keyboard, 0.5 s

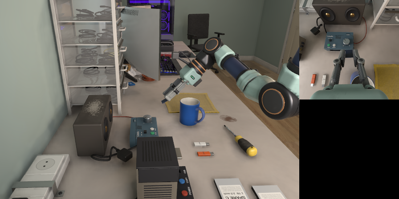R 70 332 794, -70 71 -7, -11 0 99, 23. Base. Camera 477, 0 40 91, 100 0 0

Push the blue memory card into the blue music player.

> x23 B 4 80 1.3
